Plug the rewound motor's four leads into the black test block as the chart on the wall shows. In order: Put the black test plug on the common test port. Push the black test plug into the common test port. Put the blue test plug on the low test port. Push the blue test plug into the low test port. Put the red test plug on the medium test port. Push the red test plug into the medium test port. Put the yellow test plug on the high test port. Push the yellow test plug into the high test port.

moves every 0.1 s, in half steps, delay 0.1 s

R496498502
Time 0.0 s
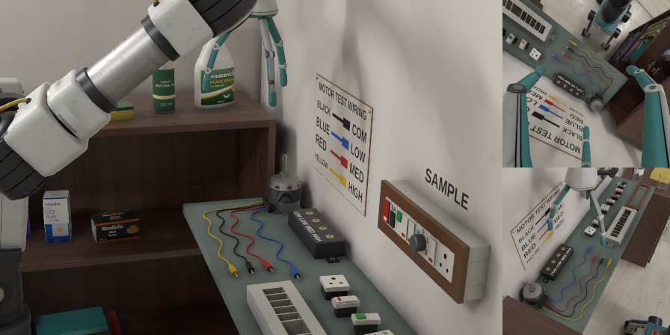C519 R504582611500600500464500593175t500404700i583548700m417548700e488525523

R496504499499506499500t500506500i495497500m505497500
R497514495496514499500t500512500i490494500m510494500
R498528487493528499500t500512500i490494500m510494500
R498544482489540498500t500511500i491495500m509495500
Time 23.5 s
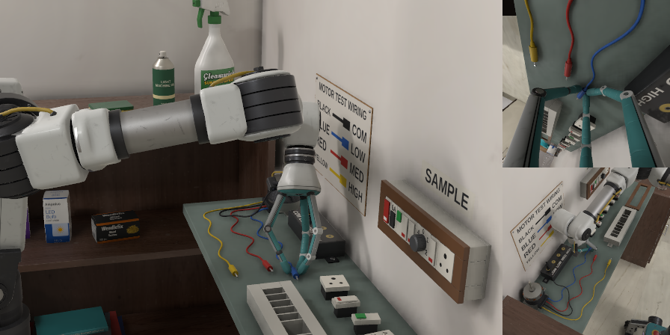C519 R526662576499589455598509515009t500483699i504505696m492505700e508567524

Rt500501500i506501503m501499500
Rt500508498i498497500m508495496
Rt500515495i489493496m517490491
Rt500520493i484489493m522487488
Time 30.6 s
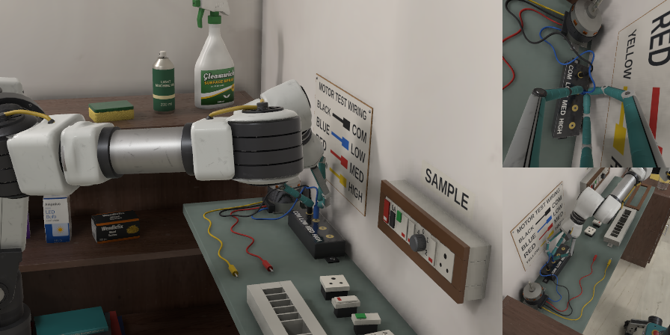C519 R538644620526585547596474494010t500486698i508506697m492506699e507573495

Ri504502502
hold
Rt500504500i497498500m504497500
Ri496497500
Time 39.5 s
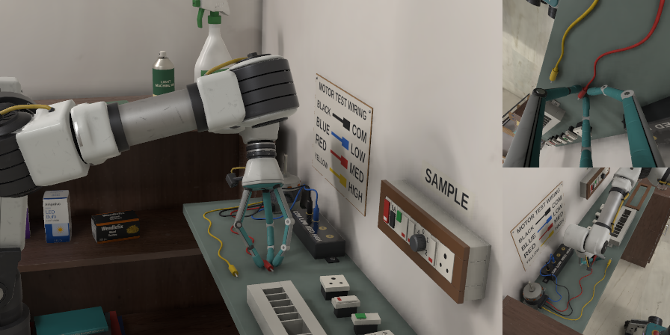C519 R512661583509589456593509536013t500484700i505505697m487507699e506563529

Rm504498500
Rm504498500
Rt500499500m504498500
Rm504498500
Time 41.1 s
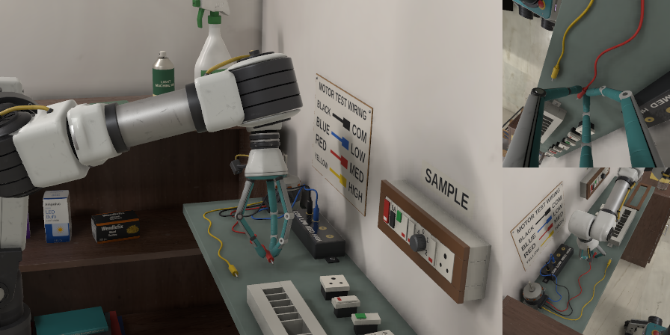C519 R514654584508597475596499528005t500484698i504504696m495504699e506559510

R530446514558528493500m512490494
R535452518559528494500i491492496e479516379
R538458521560528492500
R541464523560526492500
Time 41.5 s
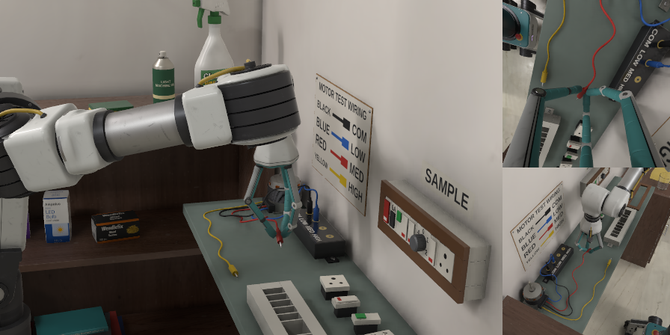C519 R520645588510599508599489509005t500484698i504504696m495503699e503560490

R542472525559526491500
R544480529559526491500
R544486532559528491500
R543492533560528492500t500513496i490491495m513489494
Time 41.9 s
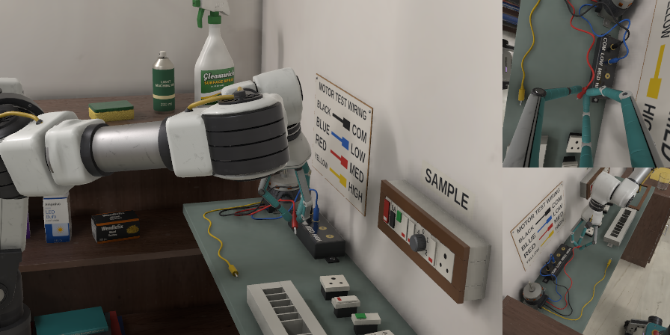C519 R529640595519590539598484489005t500484698i504504696m495503699e499569475

R542498535560526492500t500515495i488489493m515488492
R542506537562526491500t500517494i485488492m517486491
R536514538562526491500t500518494m518486490
R526520534562526491500i485488492
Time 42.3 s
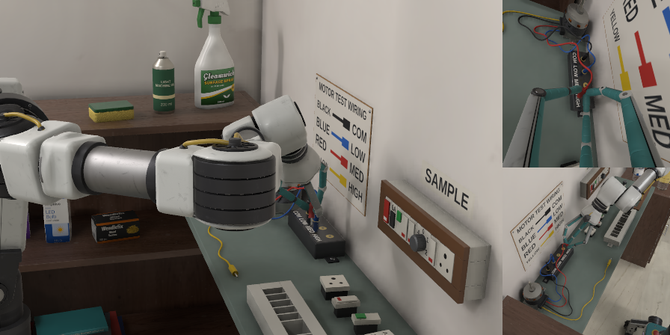C519 R536639601529574561595487470004t500484698i503503696m495503699e497580468

R514520526553524491500
R505518518542518492500
R503512511528512496500e479570487
Rt500515495i489489494m514488492
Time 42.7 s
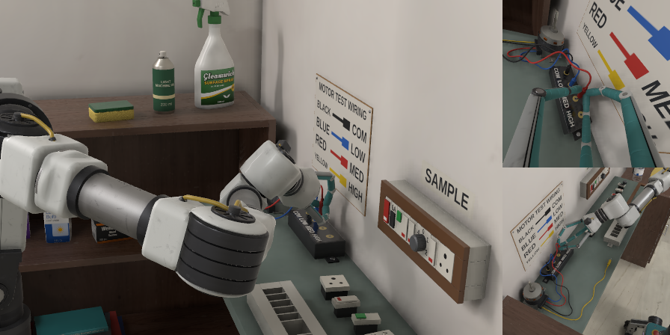C519 R541641607541550576589495454004t500484698i503503696m495503699e493600463

R499500504507502498500t500512496i492491496m510490494
hold
hold
hold
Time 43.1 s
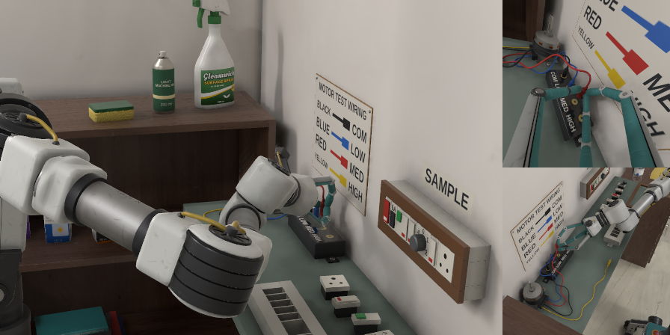C519 R542641608544545578588498452005t500484698i503503696m495503699e492604463

hold
R497502500500500497500
R497506500500500494500
R496510499
R497510500
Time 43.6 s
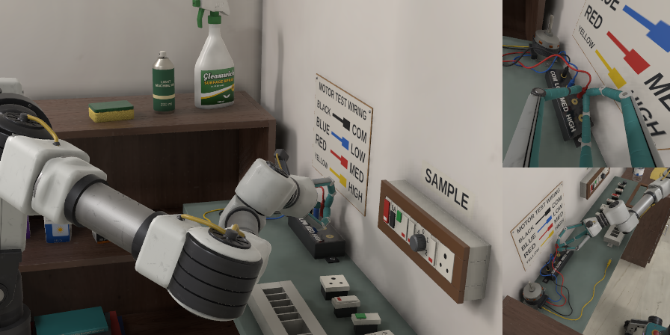C519 R542642608545544578588496452005t500484698i503503696m495503699e491605463

R497510500
R499510501i492490495m509490495
R499510501
R499506504
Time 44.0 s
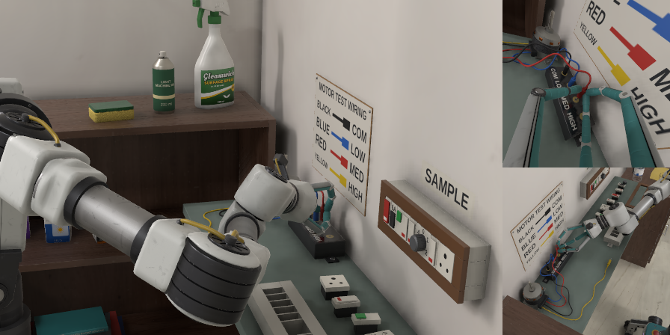C519 R542645608545544578588495452005t500483699i503503696m495503699e491607463

R499504504
R499504504
R500508503
R499510501
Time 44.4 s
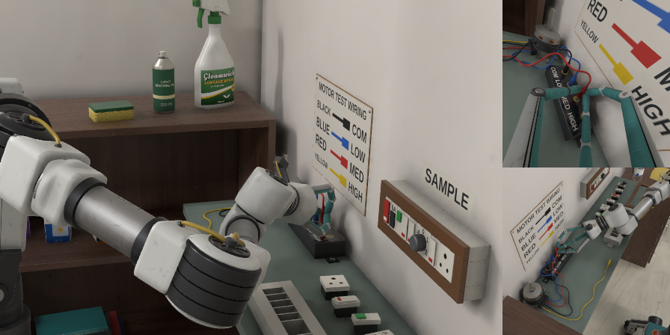C519 R542646608545544578588495452005t500483699i503503696m495502699e491608463

R497512500e491520498
R497514500e490524496
R499512499t501515495i490489494m511488494
Rt501517494i487487493m513487493
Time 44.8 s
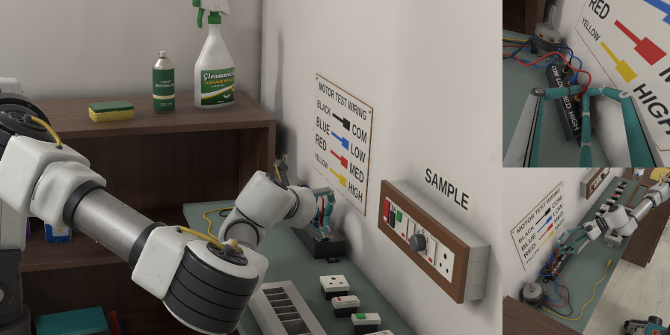C519 R542647608545543578588495452005t500483699i504503696m495502699e490611463

Rt501519493i485486491m515485491
Rt501519493
Rt501518494
Rt501518494m514486492
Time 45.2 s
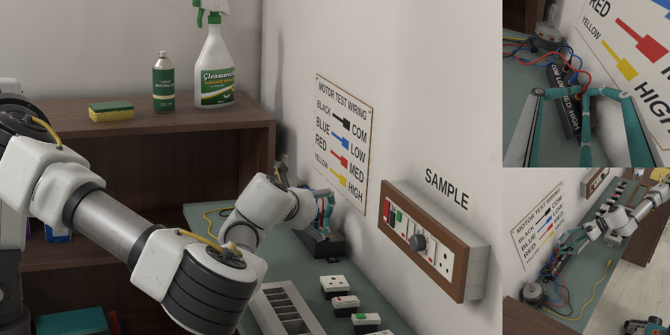C519 R542648608545543578588495452004t500483698i503502695m496502699e490612463

Rt500510497i492492496m508492496
R499500501t500501500i499499500m501499500
Rt500499500i501500500m499500500
R496498502494498500500t500499500i501501500m499501500
R496494504487494499500t500499499m499501499
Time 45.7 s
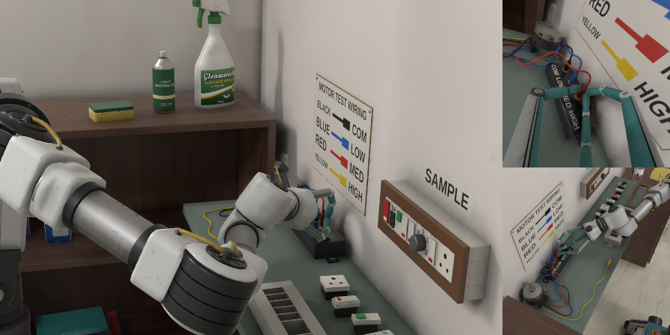C519 R542648608545543578588495452007t500481699i505503696m495503699e490612463

R496486507474488499500
R499478510462480498500m499500500
R499474510449474497500t500501500i501499499
R499474510440470498500t500502500
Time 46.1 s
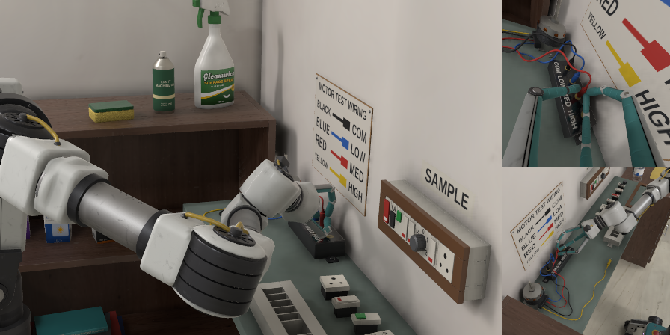C519 R542647609541552575590490458010t500480698i505504696m493504699e494603466

R498476511436470496500i501500500
R495478512438472498500t500502500
R493480510443474497500t500502500e529394588
R493484507457480499500
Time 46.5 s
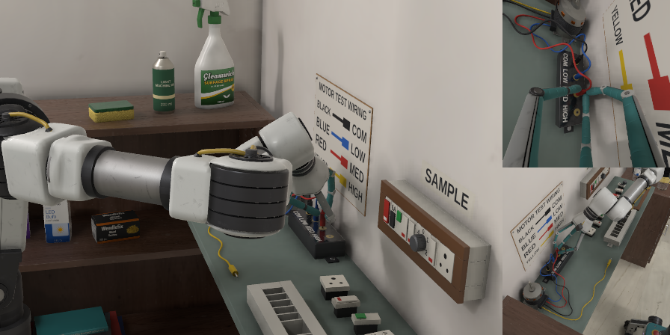C519 R542645609531575559595476480009t500482698i506504695m492504699e502581478

R496490504473488500500
R496496502t500501500
Ri504502502m498501500
Rt500500501i507503503m493504500
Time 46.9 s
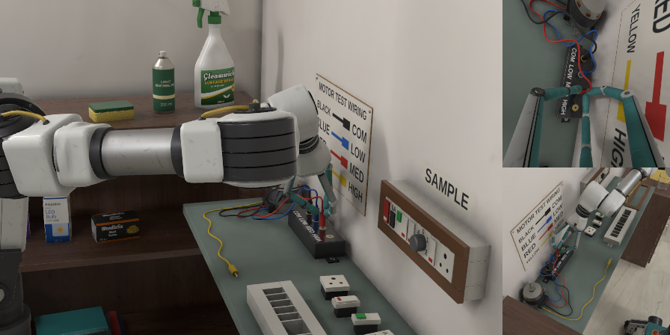C519 R541644609526585546596473494008t500484698i506504696m493504699e504571487

Rt500499501i509505503m493505500
Ri506503502
Rt500503500i498499501m503498500
Ri497498501m503498501
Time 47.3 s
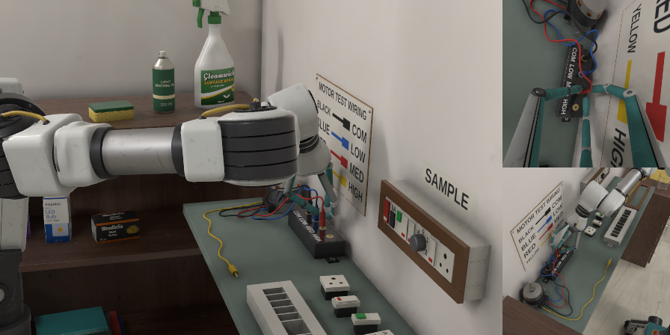C519 R541644609526585546596474494020t500483699i515509699m486508699e504571487

Rt500504500i496498500m503498500
Rt500503501i496498500m503499500
Rt500504501
Rt500508497i489493495m512493495
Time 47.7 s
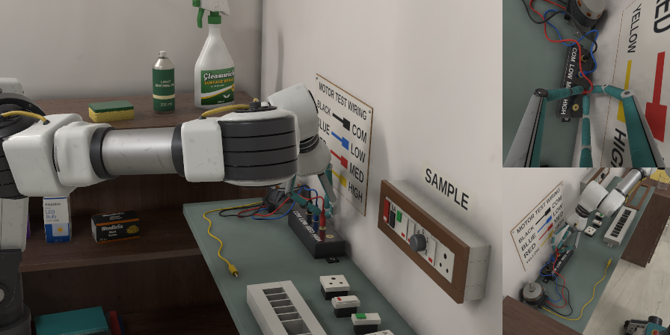C519 R541644609526585546596474494010t500488700i510506699m490506699e504571487

Rt500508497i489493496m512493496
Rt500500501i501500500m499501501
Rt500499501i501501501m499500501
R497502500t500507497i490495496m509495496
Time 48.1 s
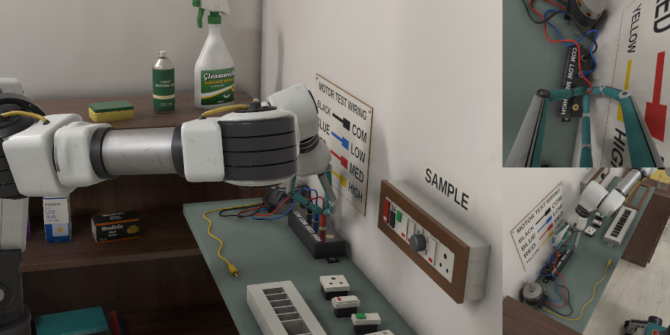C519 R541644609526585546596474494004t500491699i507504699m493504699e504571487

R497508500t500510496i487492495m512493495
R497512500t500505498i492495497m507496497
R496516499t500505498i492495497m508495497
R496522499t500506499i491494497m508494497
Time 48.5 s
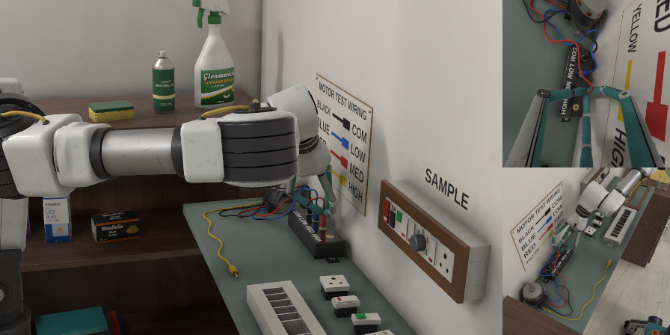C519 R541644609527585546596473494003t500492698i507504699m494505699e504571487

R496524499t500507498i489493496m509493496
R497526500t500509497i485491494m513490494
R499522501t500507498i487492495m511491496
R497522500t500505499i489493496m508492497
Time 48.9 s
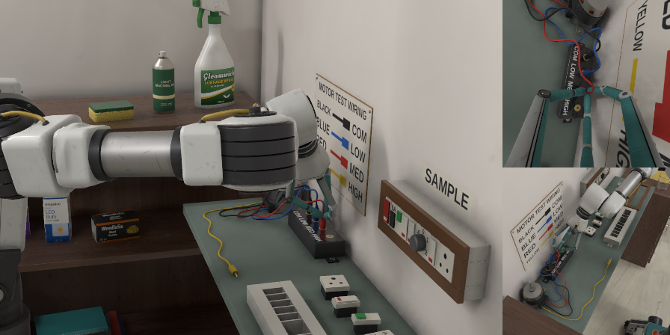C519 R541646609527585546596473494003t500494698i508505699m495506698e504572486

hold
Rt500504499i490494496m507492497
Rt500503500i491494497m505493498
Rt500502500i492495497
Rt500501500i493495497m504494498
Ri494495497m503494498
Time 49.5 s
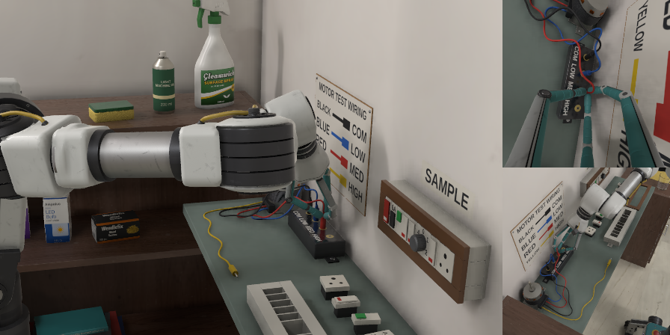C519 R541646609527584546596473494003t500494697i509506700m495507698e504573486

R500520500t500500501i494496498m502495499
R500516500t500502500i492494497m505493498
R500510500t500506498i487491494m510490496
R501504501t500507498i485490494m511489495
R500498503i486491494
R500496503i486491494
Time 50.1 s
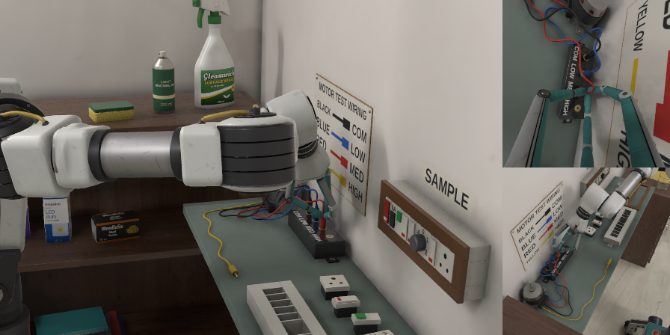C519 R541646609526585546596473494003t500494698i508505699m495506698e504573487

R500494503t500507498i487492495m510491496
Rt500506498i489494495m509492496
Rt500504499i491495496m507494497
Rt500503499i493496497m505495498
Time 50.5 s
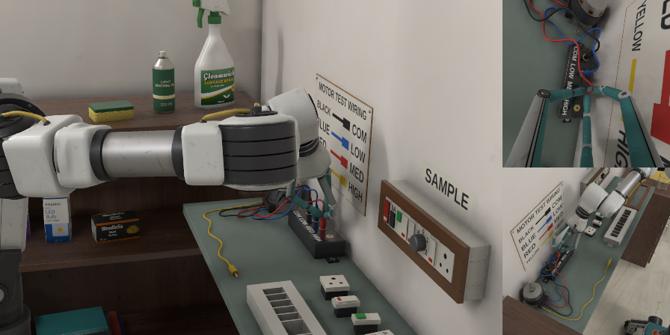C519 R541646609526585546596474494003t500492698i507504700m494505699e504572487

Rt500502500i495497498m503496499
Rt500501500i496498498m502497499
Ri497499498m502498499
R497498503t500501500i498499499m501499499
Rt500497500i501501499m497501500
Rt500492500i506504500m492504500
Rt500491501i508505500m491505501
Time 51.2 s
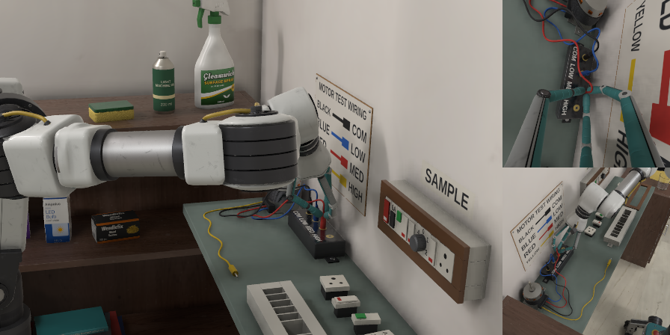C519 R541646609526585546596474494006t500490699i508505699m492505699e504572487

R497498500t500493501
R496494499
R493488496m499500500
R488478492e494484489
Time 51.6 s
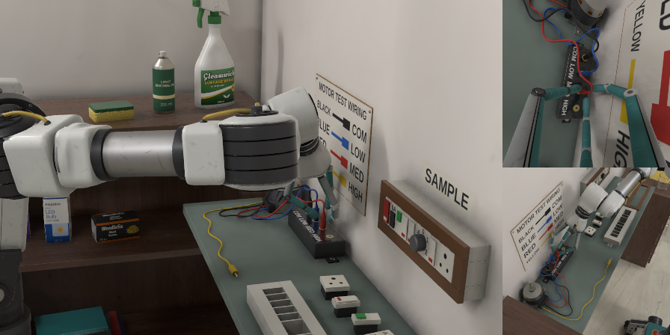C519 R541645609526585546596474494024t500481700i516509699m484509700e504572487

R478468483493498502500
R459460471480494504500
R437460459468490506500
R418466451457488509500
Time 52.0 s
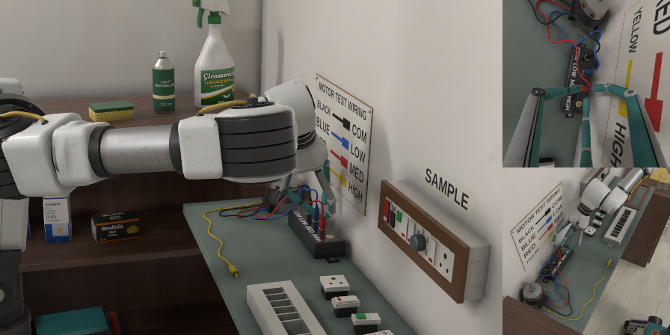C519 R537641605524588541597474497024t500481700i516510699m484509700e503565486

R409478445450488511500e493436534
R405490444447488511500e495440544
R402500444447486511500e496444553
R402510444447486511500
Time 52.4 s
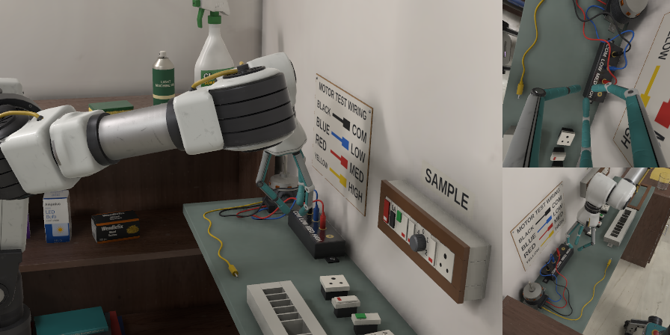C519 R522638594517597517598481510024t500481700i516510699m484509700e502555493

R404520446445486513500
R405530447445488513500
R413538454447488511500
R427542464447486511500
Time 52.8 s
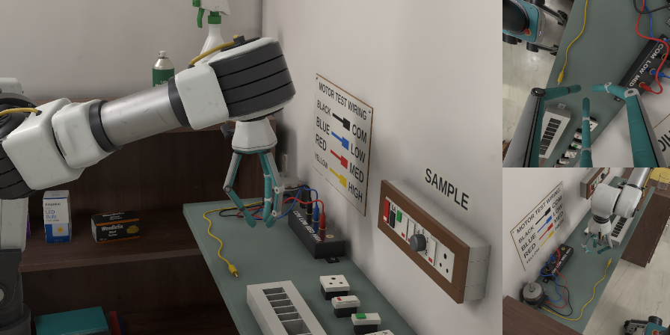C519 R507641584511599491597491522024t500481700i516510699m484509700e502550501

R448542477450486511500
R468538490457488509500
R483526498468492506500e503512575
R492514500e500506545
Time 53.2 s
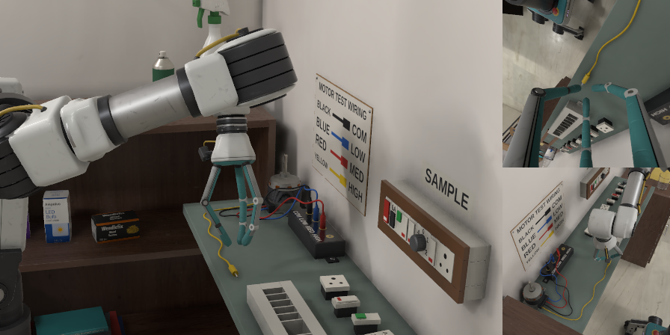C519 R497649577507592461595506530024t500481700i516510699m484509700e503552521

hold
hold
R500498500500500500500
R499498501
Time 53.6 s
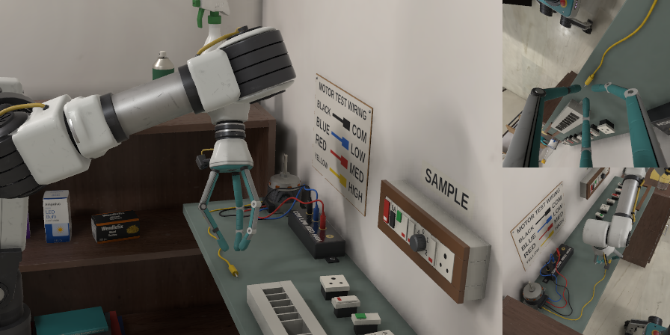C519 R496650577507589456595508531024t500481700i516510699m484509700e503551524

hold
R497504500
R497510500500502500500
R497522500
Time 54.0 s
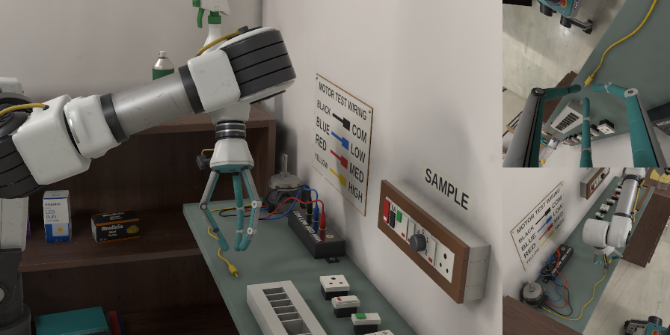C519 R496650576506589456595509531024t500481700i516510699m484509700e503552524

R499532501
R499540501500502500500
R497544500
R497542500500502500500
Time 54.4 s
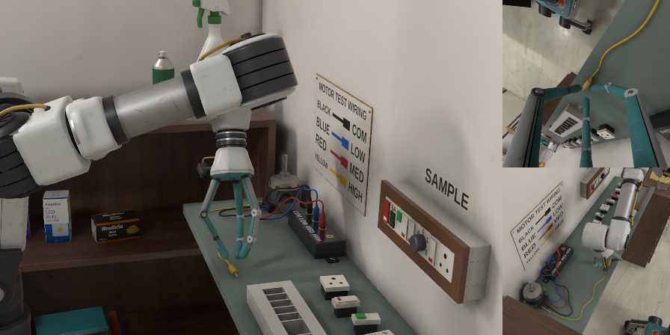C519 R496655576506589456595509530024t500481700i516510699m484509700e504555525

R497536500
R499526501
R499520499
R497516497i508503504
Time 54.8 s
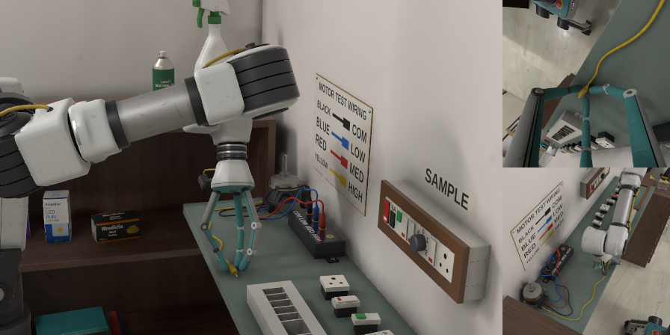C519 R496661577505590456595509529018t500481700i508506696m484509700e505559526

Ri512505506
Ri514506506
Ri516506507
Ri518507507
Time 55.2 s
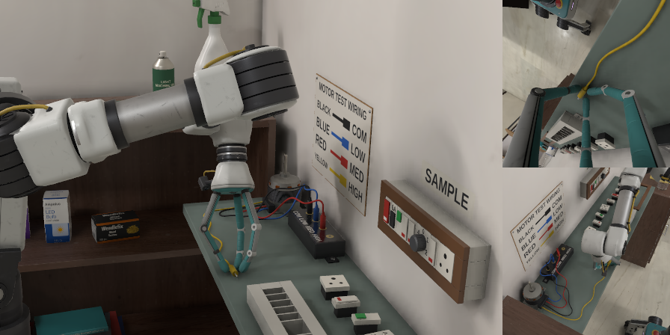C519 R496662577505590456595509529017t500482699i507505695m484509700e505559526

Ri520508508
Ri522509508
Ri524510508
Ri526511509
Rt500501500i521508508m501499500
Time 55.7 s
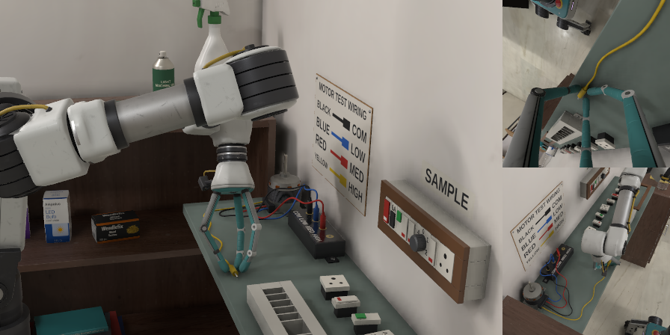C519 R496662577505590456595509529017t500481699i507505696m484509700e505559526

Rt500505500i507502505m505498500
Ri504501504
Ri503500504m505498500
Rt500501500i503499503m504497500
Ri502499503m504497500
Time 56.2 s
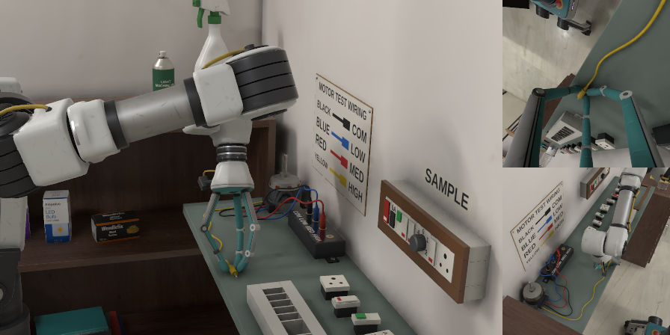C519 R496661577505590456595509529010t500483700i504505697m490506700e505559526

Ri502499503m504497500
Ri501499503m505497500
Rt500501500i501498502m505497500
Ri500498502m506497499
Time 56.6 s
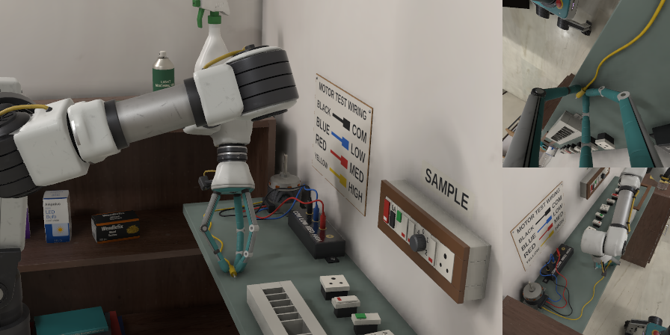C519 R496662577505589456595509529007t500482700i502503698m492503701e505559526

Rt500505499i499497500m508496497
Rt500512496i490492495m517492492
Rt500520493i482488490m525487486
R498504496t500520493i481487490m526486486
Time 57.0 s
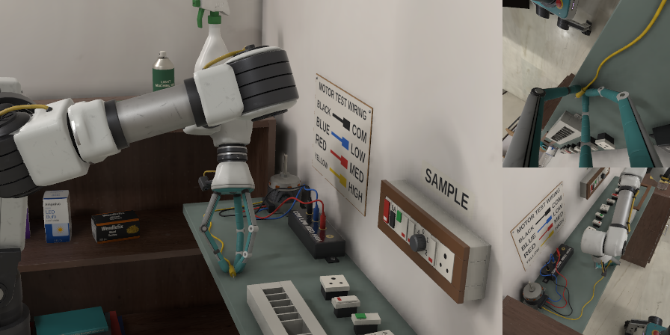C519 R496662577505589456595509529005t500483699i501503697m494502700e505559526

R500492497
R505474497510506498500m525487487
R513452498524510494500t500518494i482488491m524488488
R524434500539516492500t500513497i488491495m518491492e490462391
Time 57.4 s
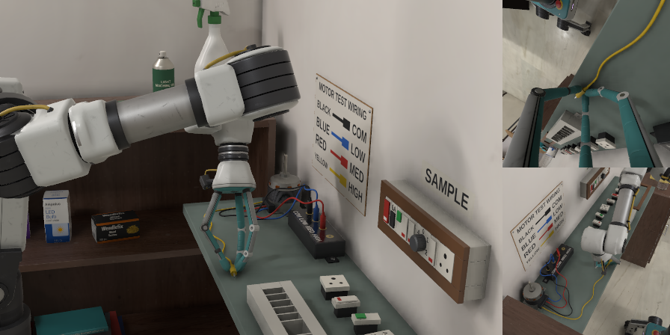C519 R497660577504591458596508528004t500483698i501503697m494502700e505559525

R536430502551520492500
R547436505556524491500t500513496i488491494
R556444507558526490500
R561450509558526490500
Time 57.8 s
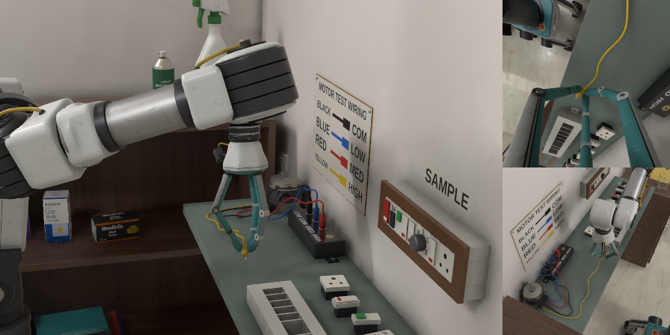C519 R505649579506599489599496515005t500483699i502503698m494502700e503554498

R564458512558524490500
R566464513559524491500
R567472515560524490500
R569478516559526488500
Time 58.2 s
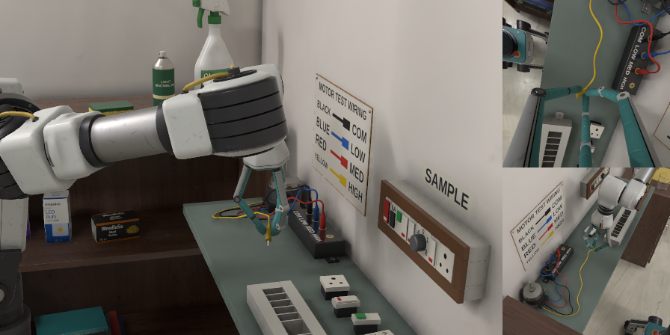C519 R515643583511598518599489499005t500483699i502503698m494502700e499558482

R570484517559526488500m519490491e465564404
R570488520559526488500m518491491
R569494522560524490500t500514495i486489493m520490490
R568500526560524490500t500516495i483488492m522488489
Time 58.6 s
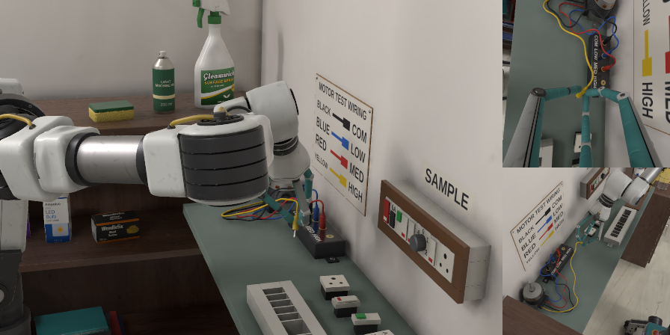C519 R530639589523583551596487477005t500484699i502503698m494503700e493572463

R565508529559524488500t500518494i481487490m525487487
R555514531558524490500
R541518529556524488500
R527518524549520490500
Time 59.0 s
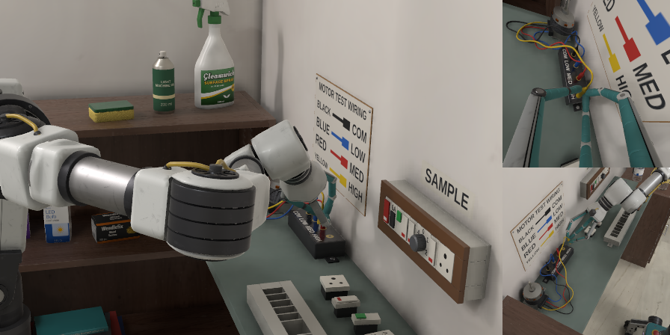C519 R541640594535564569592491462004t500484699i501503698m494502700e490583458

R512518519539516492500
R505512512527510494500
hold
Rt500512496i488491494m518491491
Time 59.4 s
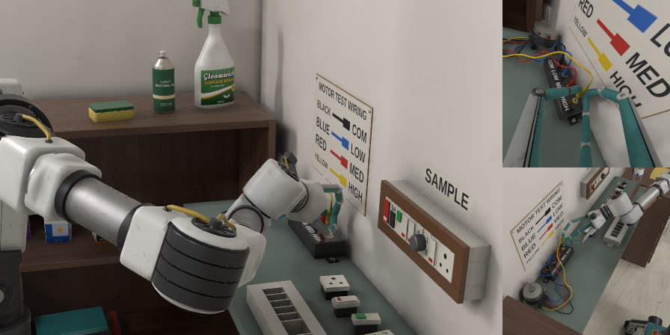C519 R544642598544546577588497452004t500484699i501503698m494502700e487600455

R499496501503500497500
R499498501501500499500
hold
hold
